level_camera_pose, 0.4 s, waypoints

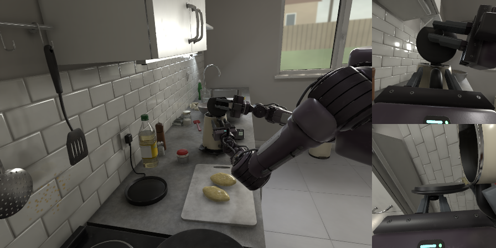R 144 277 1078, -97 -21 14, -23 96 -16, 23. L 148 378 1079, -14 -32 94, 99 0 15, 56. Camera 1483, -2 33 94, 100 7 0
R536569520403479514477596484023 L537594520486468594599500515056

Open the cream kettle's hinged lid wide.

R536569520403479514477596483040
